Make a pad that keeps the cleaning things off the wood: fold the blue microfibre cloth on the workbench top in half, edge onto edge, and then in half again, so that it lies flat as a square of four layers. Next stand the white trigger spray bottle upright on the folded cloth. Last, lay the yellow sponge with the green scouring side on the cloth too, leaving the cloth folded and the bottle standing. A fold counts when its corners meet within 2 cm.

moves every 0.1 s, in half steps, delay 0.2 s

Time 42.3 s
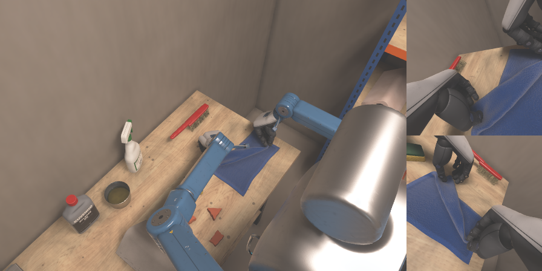C555 R581839481527594479426534558000t522554678i532573679m505570678r482570673l461573655e674765410 L519845464500600494520495402027t521458676i530407679m506412678r482412673l461408655e477754339

L500506486494500500500t500496500i500506500m500505500r500505500l500505500
L500504486494500500500t500496500i500505500m500505500r500505500l500505500
L502506486492500500500t500496500i500505500m500505500r500506500l500505500
L502506488492500500500t499496500i500506500m500505500r500506500l500505500
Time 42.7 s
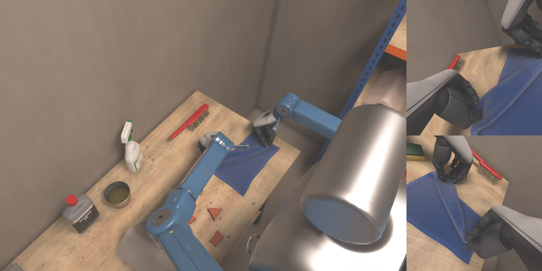C555 R581839481527594479426534558000t522554678i532573679m505570678r482570673l461573655e674765410 L520845463500600493520493402015t522452676i530414678m506419678r482419673l461415655e477754339

L502506488t499496500i500505500m500506500r500506500l500505500
L500506488494500500500t500496500i500506500m500506500r500506500l500506500
Lt500495500i500506500m500506500l500506500
L500504490t500494499i500506499m500505499
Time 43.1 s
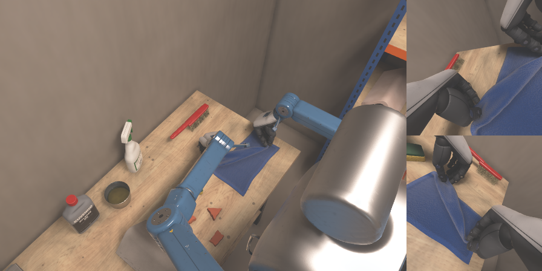C555 R581839481527594479426534558000t522554678i532573679m505570678r482570673l461573655e674765409 L520845462501599489520489403004t521448677i530421679m505426679r482427673l461423655e477753340

L500494490t500497499i500508499
L500480488t500495499i500505499
L502466488500496500500t501485496i499507497m501506497l500501500
L506456486500492500500t502473491i499512495m501508496
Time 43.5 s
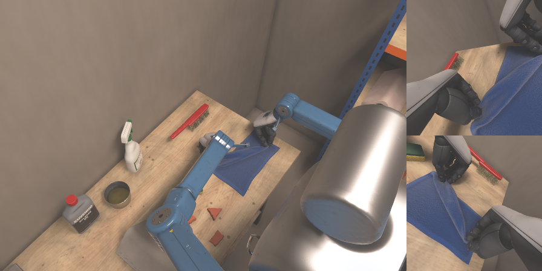C555 R581840481527594479426534558000t522554678i532573679m505570678r482570673l461573655e674765410 L520844460501599488520488403002t521449678i530425679m505428679r482429673l461427655e476753339

L510454480500488500500t503466487i499517493m501510495
L510458478498484500500
L506474484
L504490492498496500500
